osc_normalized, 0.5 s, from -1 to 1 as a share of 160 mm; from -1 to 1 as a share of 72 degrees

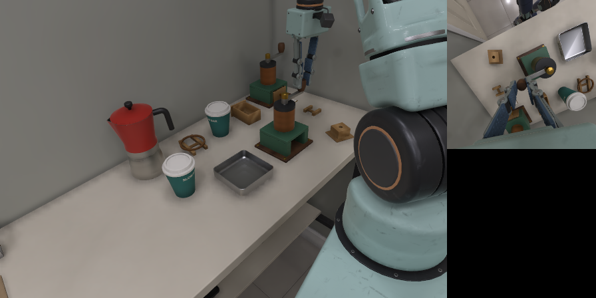R 350 -403 183, 1 6 -100, 36 93 6, 24. Base. Camera 29 334 543, 53 -61 -59, -80 -60 -10

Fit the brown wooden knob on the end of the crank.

[-0.002, 0.001, 0.003, 0.003, 0.003, 0.000, 0.45, 0.000, 0.000, 0.000]
